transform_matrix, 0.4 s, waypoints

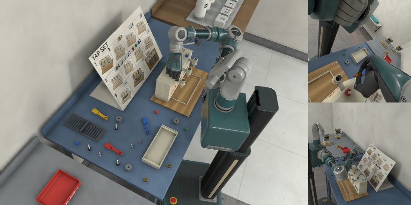R 245 -270 1012, 0 0 -100, -9 100 0, 5, tips 18 32 106, 19 60 108, 6 45 64, -10 42 57, -22 42 52. Base. Camera 303 675 2042, 2 -60 -80, -99 -13 7
matrix: -0.996 -0.086 0.001 0.245 -0.086 0.996 0.000 -0.270 -0.001 0.000 -1.000 1.012; gripper: 0.005; thumb: 0.018 0.032 0.106; index: 0.019 0.060 0.108; middle: 0.006 0.045 0.064; ring: -0.010 0.042 0.057; little: -0.022 0.042 0.052
base: 0.000 0.000 0.000

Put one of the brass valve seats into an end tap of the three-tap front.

matrix: -0.984 -0.179 -0.009 0.203 -0.179 0.984 0.003 -0.296 0.009 0.004 -1.000 0.984; gripper: 0.000; thumb: 0.018 0.033 0.105; index: 0.019 0.055 0.106; little: -0.021 0.042 0.052
base: 0.000 0.001 0.000
